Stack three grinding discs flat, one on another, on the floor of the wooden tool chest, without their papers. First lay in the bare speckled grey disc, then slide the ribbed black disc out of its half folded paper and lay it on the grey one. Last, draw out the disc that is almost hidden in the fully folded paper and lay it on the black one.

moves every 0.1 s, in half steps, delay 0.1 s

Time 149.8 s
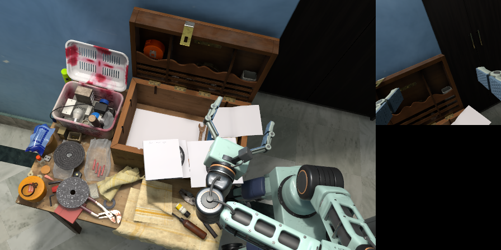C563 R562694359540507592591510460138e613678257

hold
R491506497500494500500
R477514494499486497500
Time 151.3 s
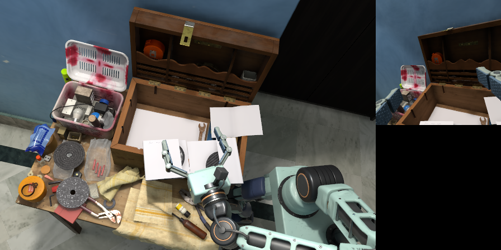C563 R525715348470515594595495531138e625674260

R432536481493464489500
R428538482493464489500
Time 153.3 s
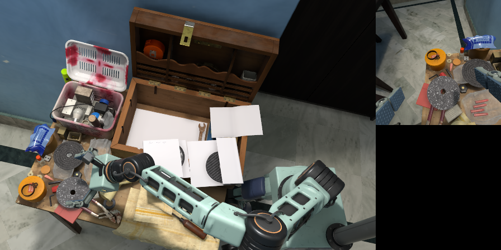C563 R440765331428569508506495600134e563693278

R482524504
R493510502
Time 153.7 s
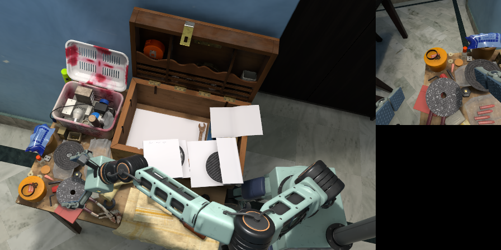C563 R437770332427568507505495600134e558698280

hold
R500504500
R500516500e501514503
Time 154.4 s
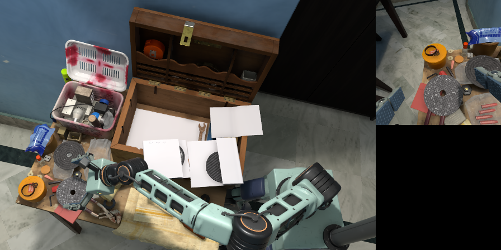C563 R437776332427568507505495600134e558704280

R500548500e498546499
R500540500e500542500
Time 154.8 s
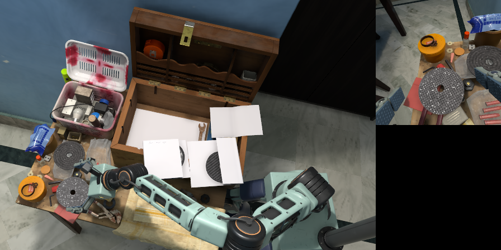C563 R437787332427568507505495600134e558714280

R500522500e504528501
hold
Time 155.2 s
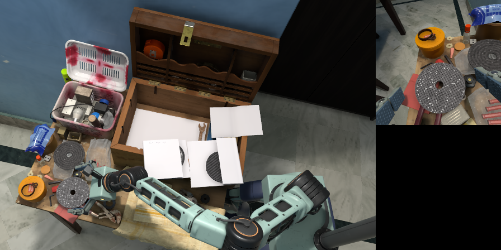C563 R437792332427568507505495600134e559720280

hold
hold
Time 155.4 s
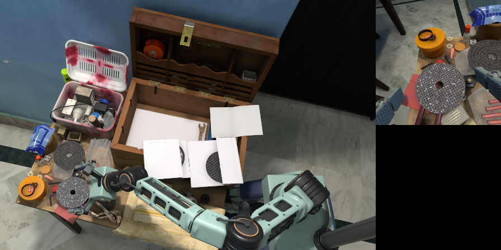C563 R437792332427568507505495600134e559720280

R490516499501500498496
R482530498
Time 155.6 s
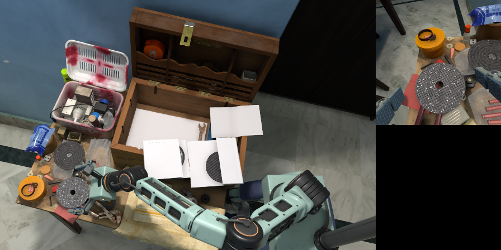C563 R437792332427568507505495600134e559720280

R482534498
R489524501
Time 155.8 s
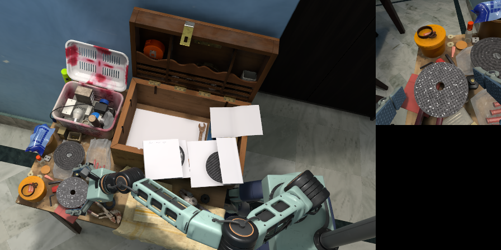C563 R434796331428569507505494600130e557723280

hold
R500504500
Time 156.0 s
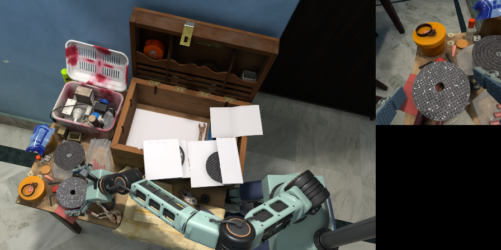C563 R434798332428569507505494600130e555725281

hold
R501500498500500500460
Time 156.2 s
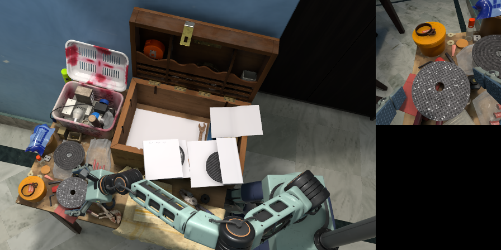C563 R434799332428569507505494600130e555725281

R500500500500500500460
R500500500500500500460
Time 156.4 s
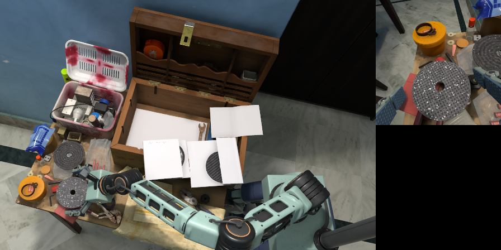C563 R434799331428569507505494600128e555725281

R500500500500500500460
R500500500500500500460
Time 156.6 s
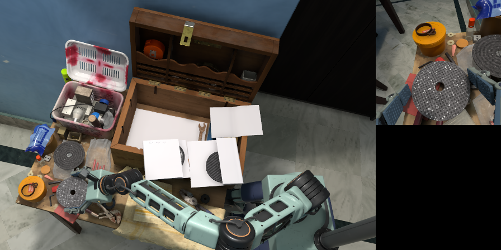C563 R434799332428569507505494600110e555725281

R500500500500500500490
R500496500500500500490
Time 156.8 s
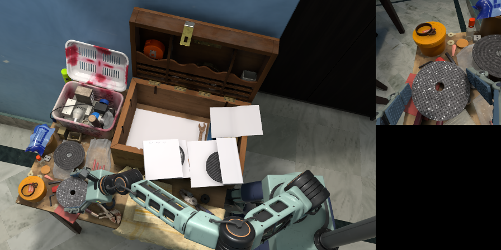C563 R434799331428569507505494600109e555725281

R500478500500500500490
R501452503
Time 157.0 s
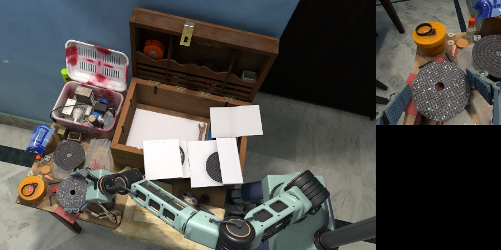C563 R434798331428569507505494600109e555725281

R508426507498504499500
R516412514497506497500e521458505
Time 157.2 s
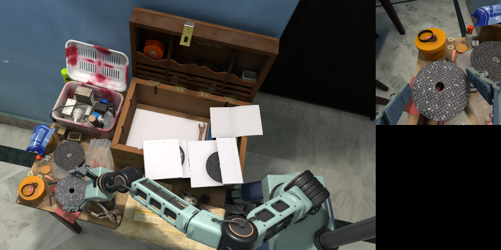C563 R434791332428569508505494600109e556723281

R526402524496510494500e523454508
R534402531496512494500e523458506
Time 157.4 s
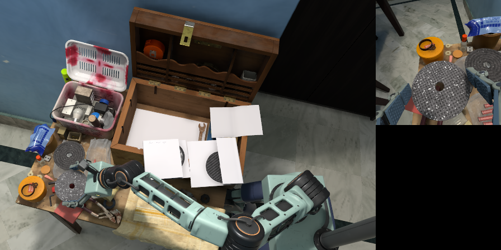C563 R436781334429570509508496600109e559719281

R539406534496512494500e523462508
R543414540496512494500e521462512
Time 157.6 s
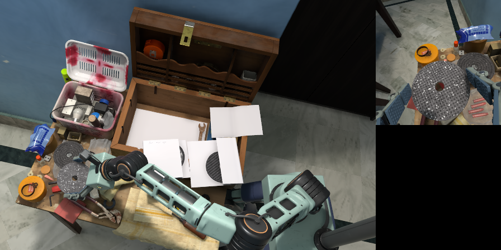C563 R440770337431572511513497599109e561714282

R553426554496510494500
R563440564497506497500
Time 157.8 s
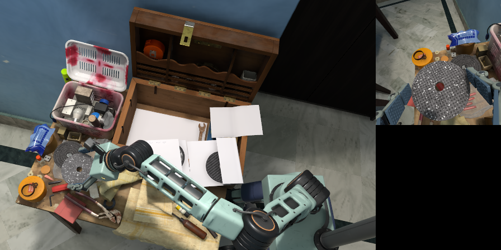C563 R445761342433573513517499599109e564710283

R568460572499504497500
R571478575499502497500
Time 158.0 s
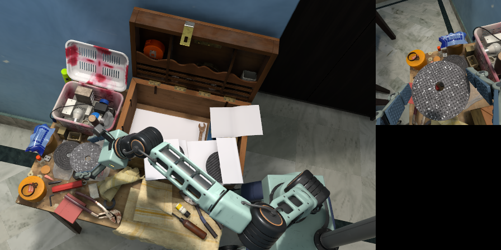C563 R453755350434574513519500598109e567705285

R573492578
R574494580
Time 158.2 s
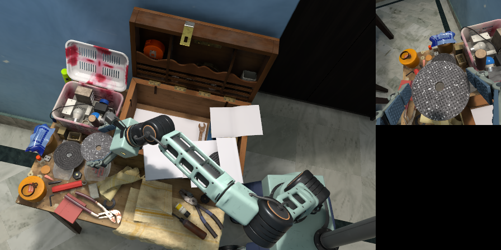C563 R461754358435574513519500598109e570700288

R573496578
R575498578
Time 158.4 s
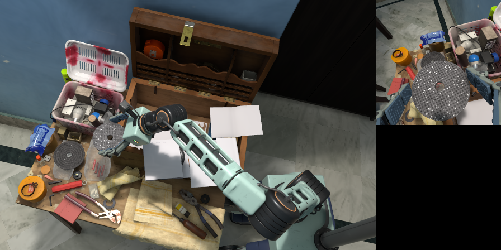C563 R469753367434574513519500598109e572696291

R576496579
R573496578
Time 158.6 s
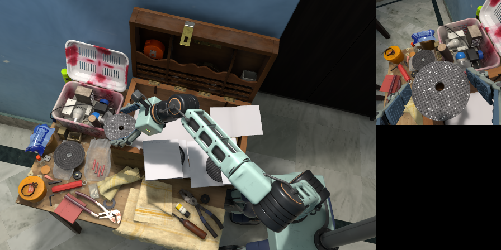C563 R477753376434574513519500598109e575693295

R574500580
R573508578e515476549
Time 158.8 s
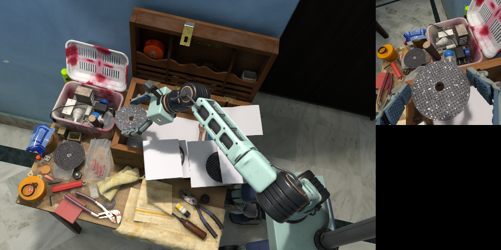C563 R485753385435575513520500598109e576690300

R562528566
R546546550
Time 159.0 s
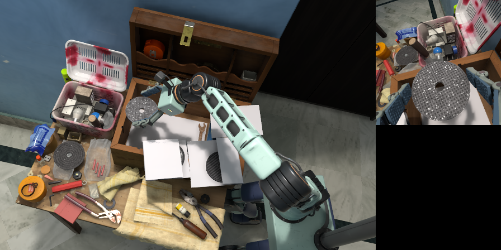C563 R493754393435575513519500598109e578687305

R524548527
R511538512
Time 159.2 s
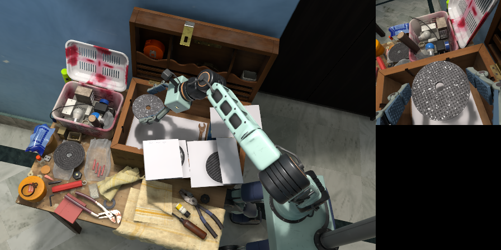C563 R497760398435575513520500598109e578686309

R504520501
hold
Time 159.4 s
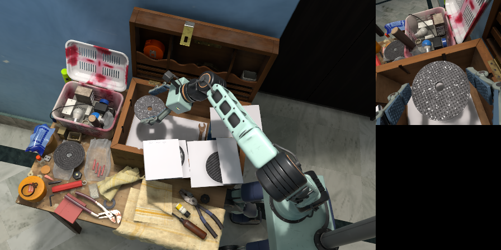C563 R498764398435575513520500598109e576687311

hold
hold
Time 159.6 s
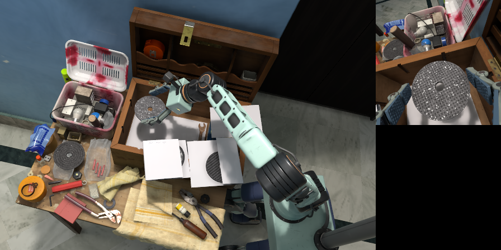C563 R498764398435575513520500598109e576687311

R498520499
R500542500
